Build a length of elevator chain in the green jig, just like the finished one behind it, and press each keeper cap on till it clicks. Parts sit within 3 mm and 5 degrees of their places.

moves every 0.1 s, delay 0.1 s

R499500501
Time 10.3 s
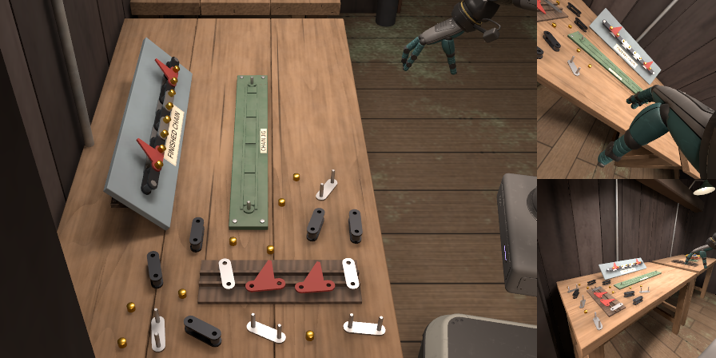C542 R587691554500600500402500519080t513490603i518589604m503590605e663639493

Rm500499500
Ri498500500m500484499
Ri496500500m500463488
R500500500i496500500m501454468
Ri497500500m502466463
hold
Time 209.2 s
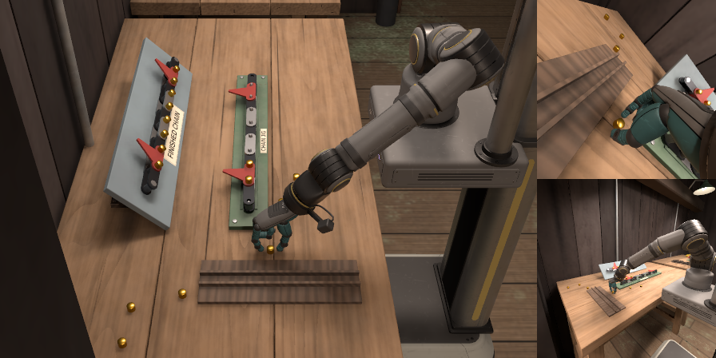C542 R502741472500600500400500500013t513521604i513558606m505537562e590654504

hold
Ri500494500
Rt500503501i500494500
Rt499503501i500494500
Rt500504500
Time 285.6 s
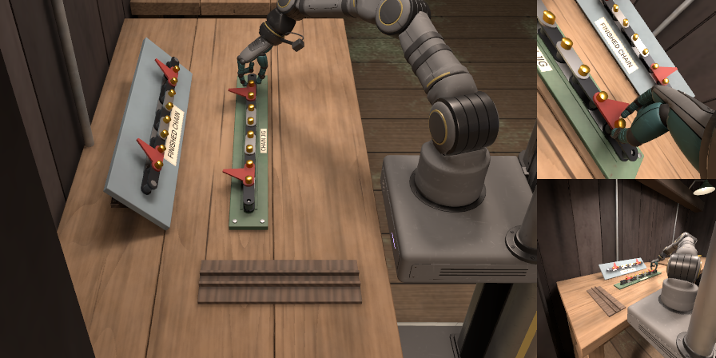C542 R491730599500600500403500475013t513522604i513558606m505538557e568661555

R500482500499500502500m500500502
R501475501499500505500
R502476502497500510500m500500502
R503481503496500514500i500499500
R504485504495500516500
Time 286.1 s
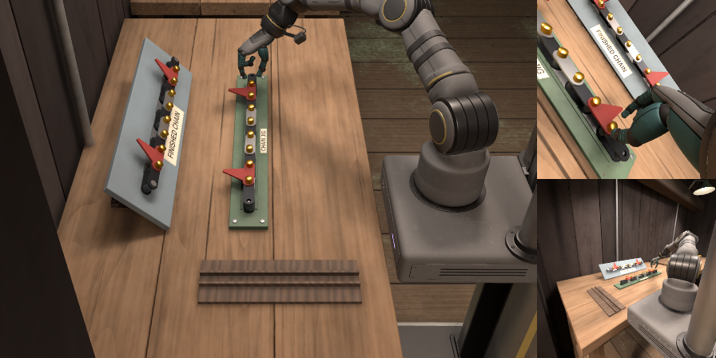C542 R491724599495600499403495475013t513522604i513558606m505537561e570659555

R504488504495500517500m500500501
R504492503495500518500
R503495503496500515500
R502497502497500510500
R500499501499500505500
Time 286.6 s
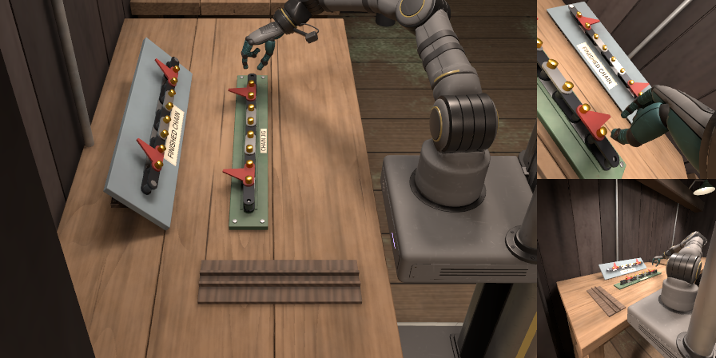C542 R492719601472596493407471476013t513522604i513557606m505537562e580661558

hold
hold
hold
Ri500501500
Rt513505500i500506500m500499505
Rt533520494i499532496m499507526
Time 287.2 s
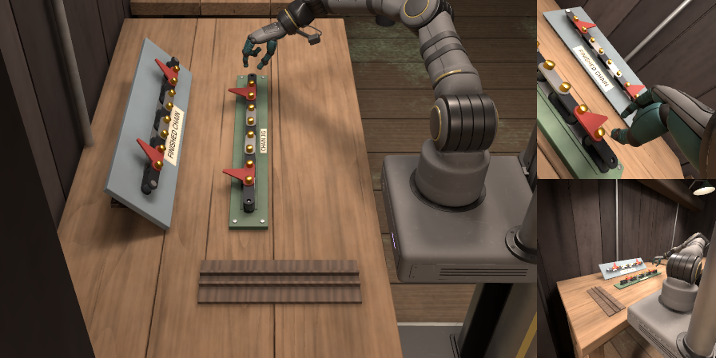C542 R492719601468594492409467476013t513522604i513557606m505537562e581662559

Rt541536481i504550486m498543542
Rt529547468i507548480m497581525
Rt502549463i507530482m500579498
Rt490533473i506513490
Rt491514490i504506494
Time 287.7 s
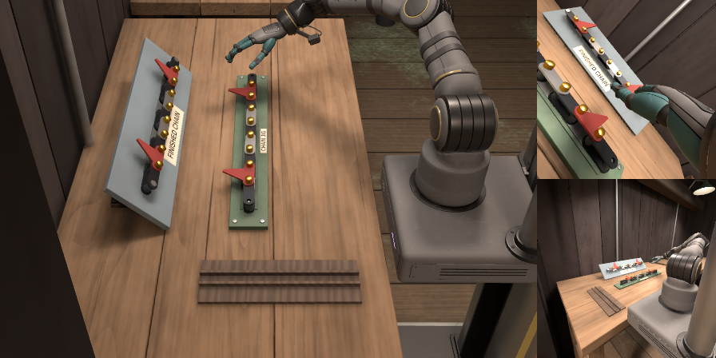C542 R492719601468594492409467476025t557578568i519615587m503617597e581662559

Rt497500501i499494506m500501499
Rt497488509i493469520m499465515
Rt490476511i492441523m500426503
Rt480466506i496435512m502422472
Rt474465497i499456501m502453460
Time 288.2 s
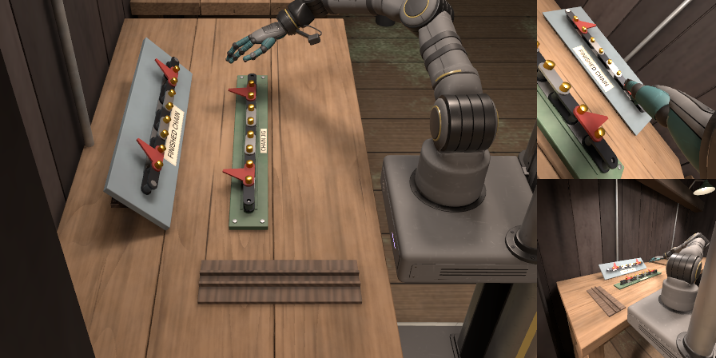C542 R492719601468594492409467476000t542569574i514576607m503567602e581662559

Rt481474494m502485470
Rt489485497i500494499
Rt494494498i500498499m500499495
R500500499i500497499
R500505499t498499498
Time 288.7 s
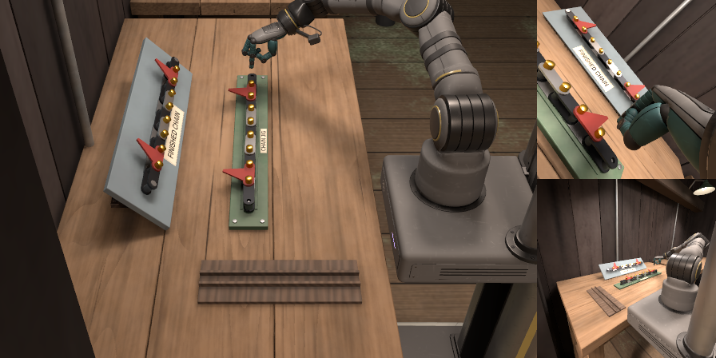C542 R492719601468594492409467476000t520538570i514542605m505537563e581662559

R500511499t499499498i500498500
R499519499i500499500
R499523499
R499520499500499500500
R500515500
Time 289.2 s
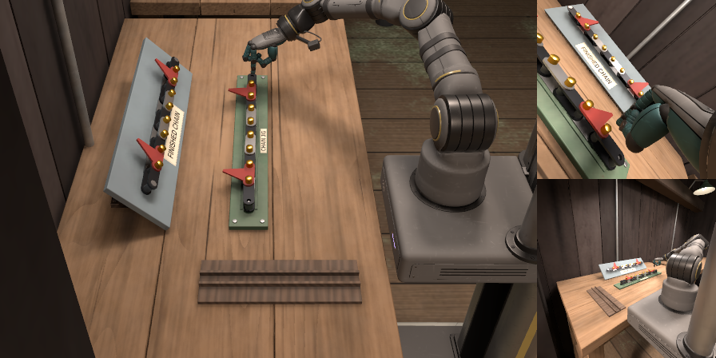C542 R492724601468594492409467476000t518537568i515540604m505537562e581665559

R500512500
R500513500
R499516499
R499521500500500499500
R499521500
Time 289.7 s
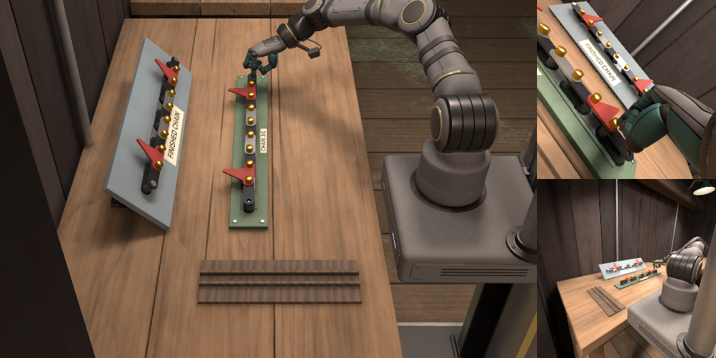C542 R493728601467594491409466475000t518537568i514540605m505537562e581668560

R498521499
Ri500500501
R497520499
Ri500499500
hold
R498513499
R499500499
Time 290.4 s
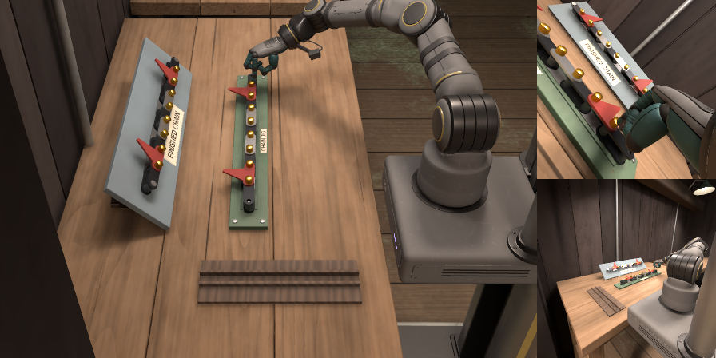C542 R493728601466594491409465476000t518537567i514541605m505537562e580669560

R499492493500496498500
R498490482500489498500
R497490471500482499500
R497496464501478500500
R497502469500481500500
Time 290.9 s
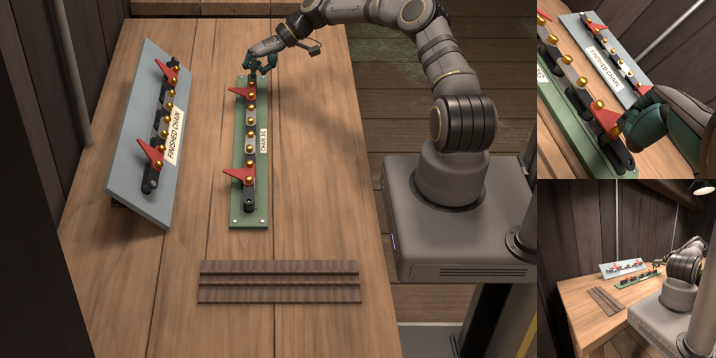C542 R492726597469594488411467467000t518537567i514540605m505537562e580666560

R498505479500488500500
R499508490
R500511497
R500515499
R500518500
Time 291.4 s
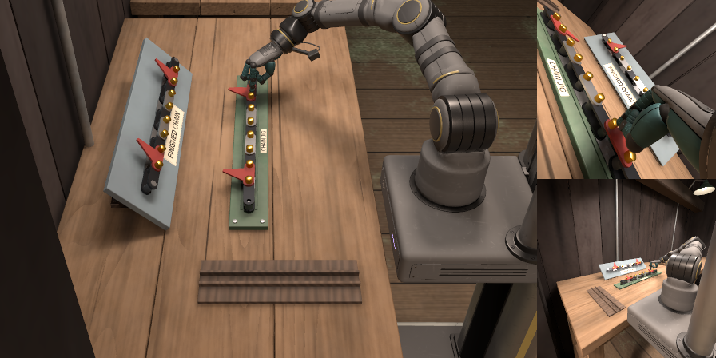C542 R492728589471594484418467453000t518537567i514541605m505537562e578667560

R499521500
hold
hold
hold
R499506499
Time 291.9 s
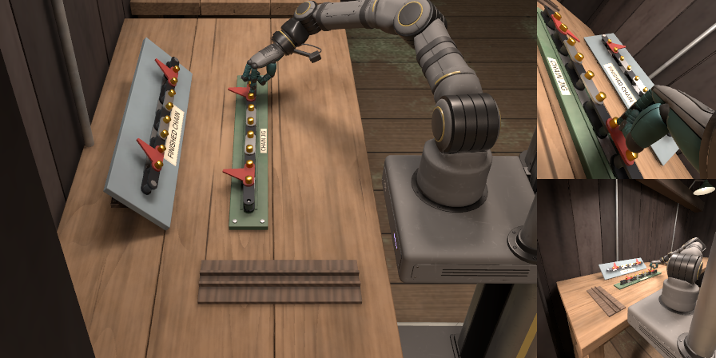C542 R492728589470594483419465453000t518537567i514542605m505537562e578669560

R499495498
R499491487
R500490475i501497499e517480497
R501492465e519477496
R501498464i499500500
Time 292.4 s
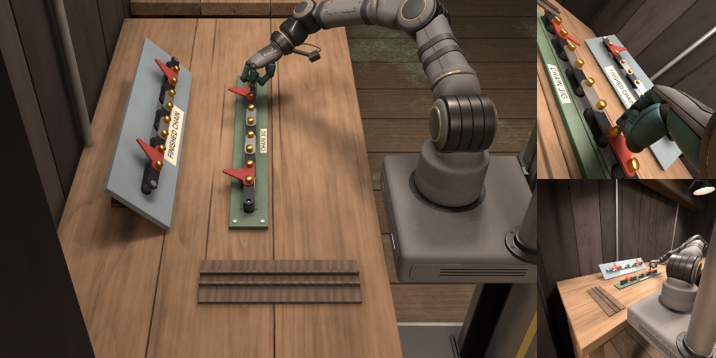C542 R492726583472594484418467453000t518537567i515539604m505537562e582663559

R500503473i499501500
R499506485
R499509494i500501500
R499513498i500500501
R500516499i500499500
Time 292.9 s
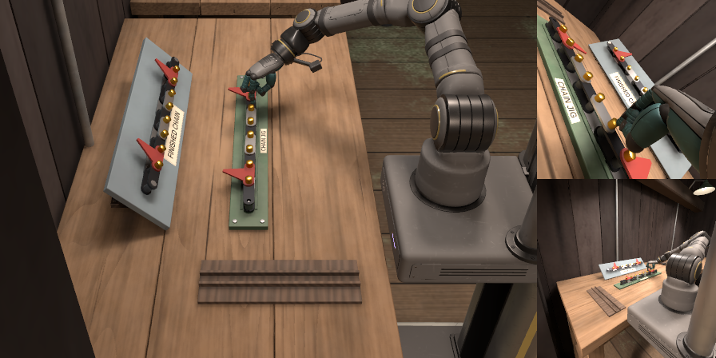C542 R492727576471594484418467453000t518537567i515540604m505537562e584660558

R500519500
R499519500i500501500
hold
hold
hold
hold
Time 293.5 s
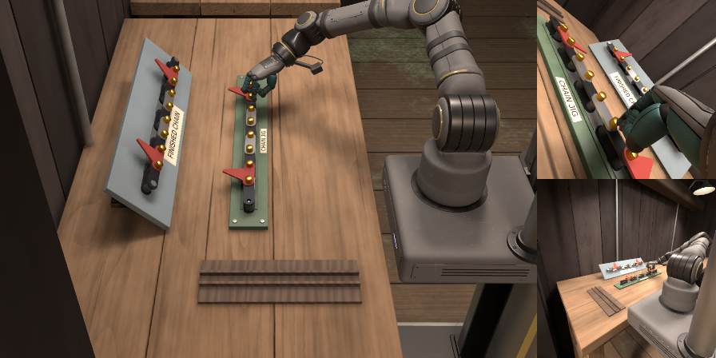C542 R492728576470594483418466453000t518537567i514540604m505537562e584662559

hold
R499505500
R500495498
R499491487
R499489475
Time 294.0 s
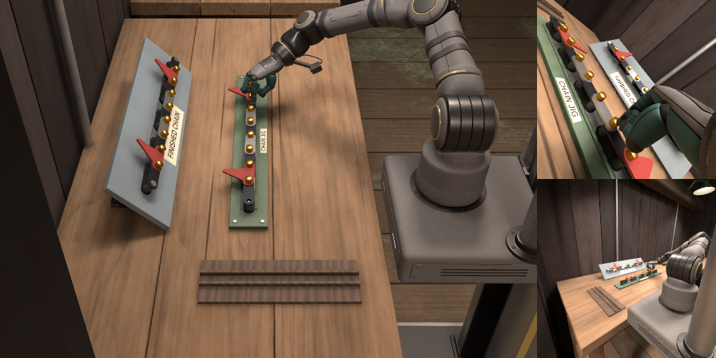C542 R492728576471594483418467453000t518537567i515539604m505537562e584661559

R500492465i500501500
R500499464i500501500
R499504473i500501500
R499507485i499500500
R499509494i499500500
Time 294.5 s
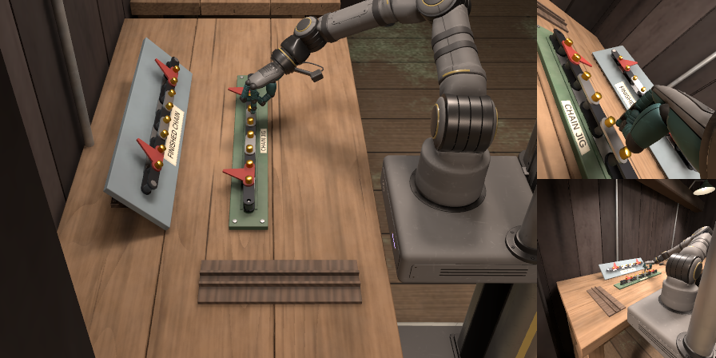C542 R492726564472595484418467453000t518537568i515538604m505537562e588655556

R500512498i500501501
R500515499i500502501
R500518500i500503501
R499518500i499503501
Ri499502501
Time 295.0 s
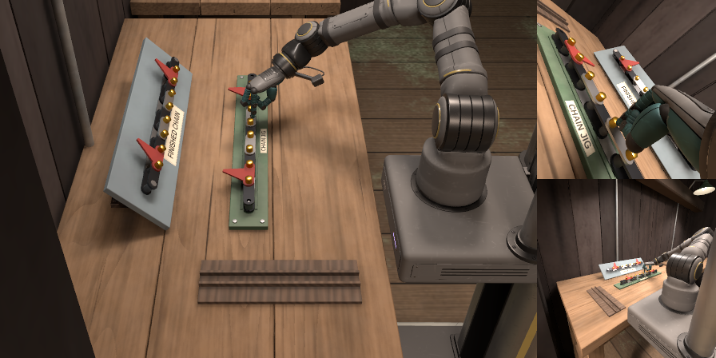C542 R492728563471594483418466453000t518537568i515539604m505537562e588656557

R498517499
Ri499503501
Ri500502501
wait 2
R499505499
R499495497
R499491487i500501500
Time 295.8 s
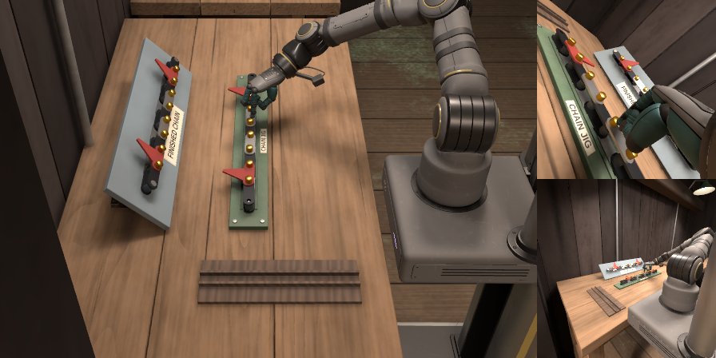C542 R493728563471594483418466453000t518537567i514541605m505537562e588657557

R499490474
R500493466i500499500
R499500464
R498504473
R499506485
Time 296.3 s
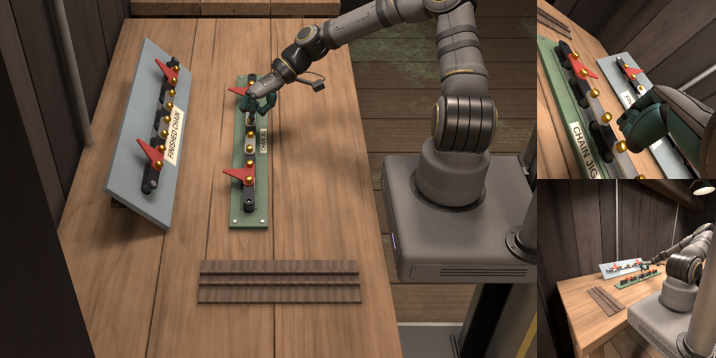C542 R492726553472595484418467453000t518537567i514541605m505537562e590652555

R499509495
R500511499
R499514500
R500516500
R499516500
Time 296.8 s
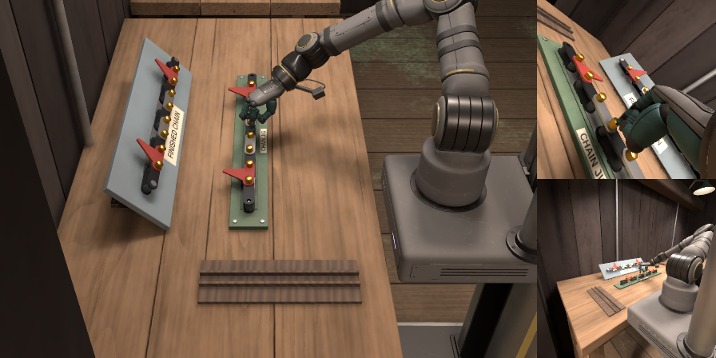C542 R492728551471594484418467453000t518537567i514541605m505537562e590653555

hold
hold
hold
R499504499
R500495498
R499491487i500498499
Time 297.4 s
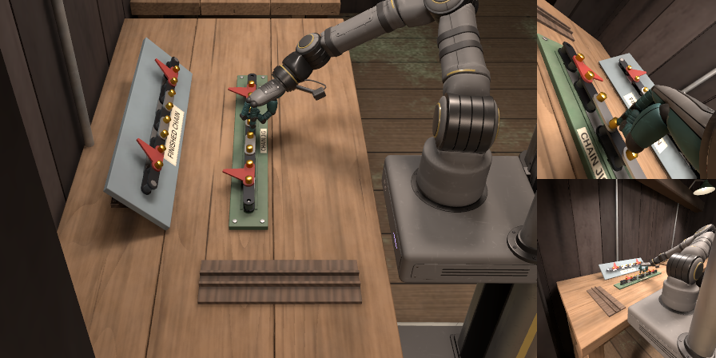C542 R493728551471594483418466453000t518537567i514542605m505537562e590653555

R499490475i500497499
R499493465i500499500
R498500464i500501500
R498504473
R499506485
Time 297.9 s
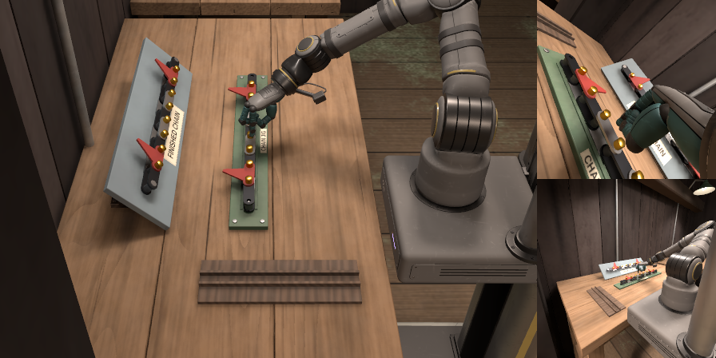C542 R492726541472595484418467453000t518537567i515539604m505537562e591649553

R499508495i500501501
R500511499
R500514500
R500517500
R499517500
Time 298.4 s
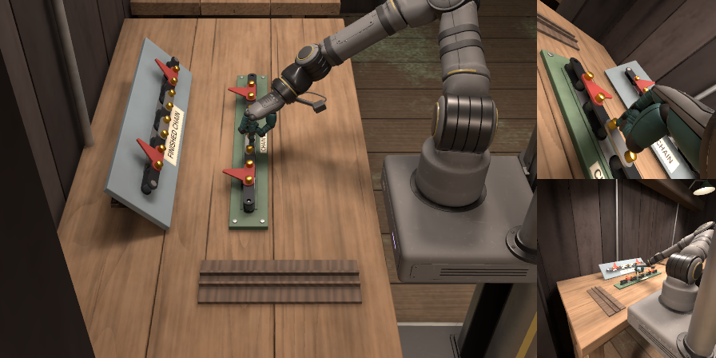C542 R492728538471594483418467453000t518537567i515539604m505537562e591651554

hold
Ri500499500
hold
hold
R499504500i500501500
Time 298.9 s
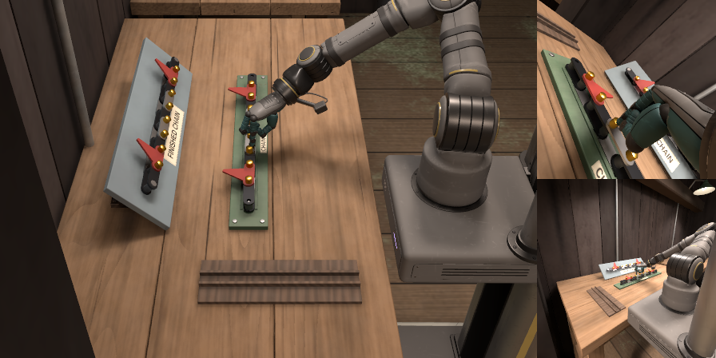C542 R492728538471594483418466453000t518537567i514540605m505537562e591652555

R499494497i499500500
R499490487
R499490475
R500494467i500501500
R499500464
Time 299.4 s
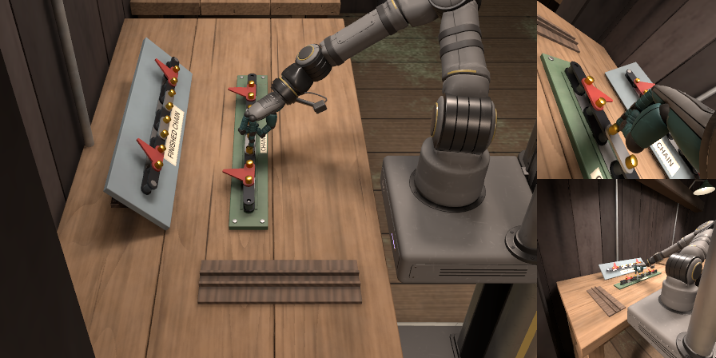C542 R492726535472594484418467453000t518537567i514540605m505537562e592649553

R499504473
R499506485i500501501
R500509495i500501500
R500511499i500501500
R500513500i500502501
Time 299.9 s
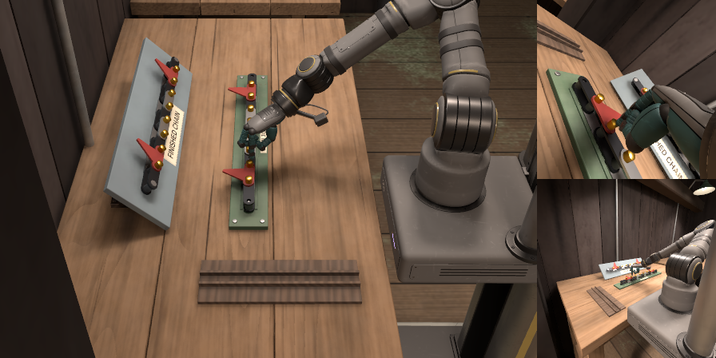C542 R492727525472595484418467453000t518537567i515539604m505537562e591649553

R500515500
R499516500
Ri499501500
hold
hold
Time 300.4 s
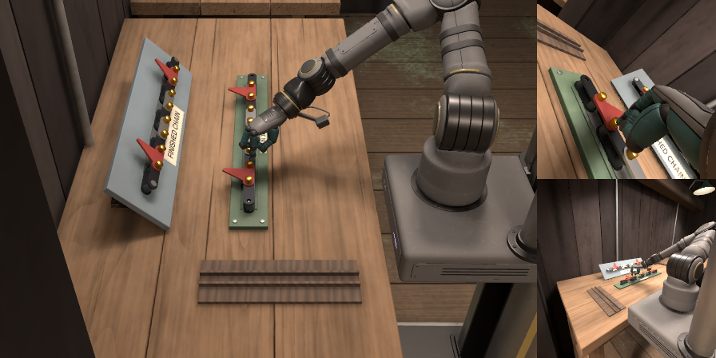C542 R493728525471594483418466453000t518537567i514540605m505537562e591651554

R498504500
R499495498i500501501
R499491487i500499500
R498490475
R499494466
